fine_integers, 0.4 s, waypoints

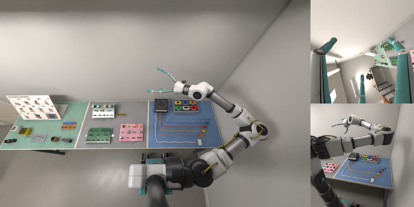R 549 -17 584, 48 83 -28, -69 16 -71, 175, tips 0 -96 200, 83 48 200, -83 48 200. Base. Camera 41 -11 1195, 49 0 -87, -1 -100 -1
54889,-1715,58387,-14948,10951,1568,17490,0,-9626,19955,8327,4803,19959,-8329,4809,19957,0,0,0

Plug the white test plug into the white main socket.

50867,-7750,38650,-22296,10459,-1922,17490,0,-9617,19958,8319,4794,19963,-8318,4795,19963,9,-5,1
